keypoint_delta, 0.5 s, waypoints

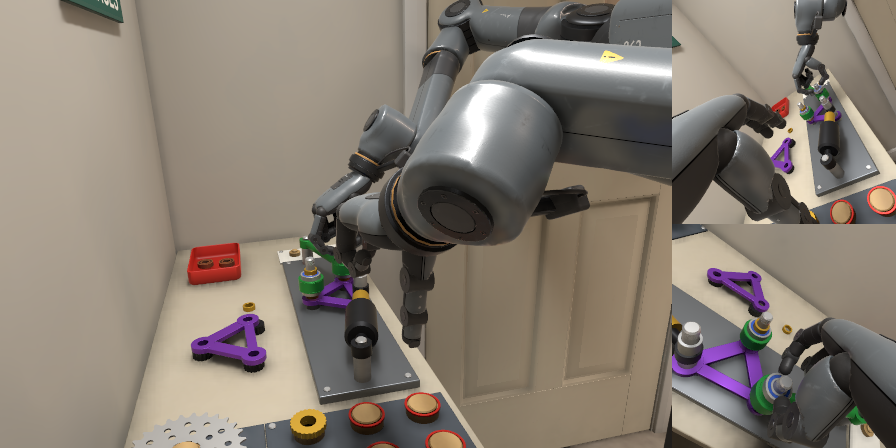R -7 314 804, 5 100 -8, -98 3 -21, 13, tips 16 26 109, 26 66 111, 6 45 64, -14 43 57. L 35 212 440, -12 94 31, 35 33 -87, 96, tips 17 13 122, 29 -106 123, 6 -108 124, -13 -40 67. Base. Camera 395, -2 31 95, 100 5 0

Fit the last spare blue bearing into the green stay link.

R497517499486500497511499503t507529481i498472480m500500501r500500500 L499500500t500500500i500501500m500500500r500500500 B500500500
